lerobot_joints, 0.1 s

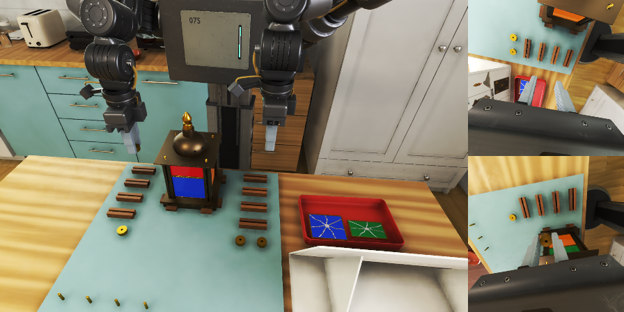R joints 123 13 -123 104 -58 25 -100, 512 -122 200, 0 0 -100, -99 -16 0, 24. L joints 126 29 -116 117 -69 24 90, 469 210 233, 0 0 -100, -100 -9 0, 36. Torso joints 780. Base. Camera 1005 224 610, -77 -14 -63, -19 98 1
{"right_j1.pos": 123.0, "right_j2.pos": 12.6, "right_j3.pos": -123.2, "right_j4.pos": 103.9, "right_j5.pos": -58.0, "right_j6.pos": 25.2, "right_j7.pos": -100.3, "right_grip.pos": 21, "left_j1.pos": 125.7, "left_j2.pos": 28.9, "left_j3.pos": -116.3, "left_j4.pos": 116.9, "left_j5.pos": -69.0, "left_j6.pos": 24.1, "left_j7.pos": 90.5, "left_grip.pos": 33, "t1.pos": 780.3, "forward.pos": 0.0, "left.pos": 0.0, "turn_left.pos": 0.0}

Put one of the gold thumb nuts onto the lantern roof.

{"right_j1.pos": 124.7, "right_j2.pos": 11.7, "right_j3.pos": -123.4, "right_j4.pos": 106.4, "right_j5.pos": -56.7, "right_j6.pos": 25.8, "right_j7.pos": -107.2, "right_grip.pos": 0, "left_j1.pos": 125.6, "left_j2.pos": 28.9, "left_j3.pos": -116.3, "left_j4.pos": 116.9, "left_j5.pos": -68.9, "left_j6.pos": 24.0, "left_j7.pos": 90.5, "left_grip.pos": 33, "t1.pos": 780.8, "forward.pos": 0.0, "left.pos": 0.0, "turn_left.pos": 0.0}
